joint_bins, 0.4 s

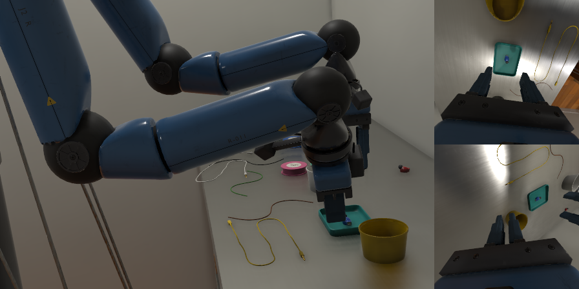R joints 2 4 99 27 -96 8, 491 -132 119, 13 45 -88, 7 88 46, 14. L joints -16 23 80 1 -102 107, 553 75 124, 0 -2 -100, -100 -1 0, 60. Torso joints 832. Base. Camera 320 -1001 473, 0 97 -26, 99 -3 -10

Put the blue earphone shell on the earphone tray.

done
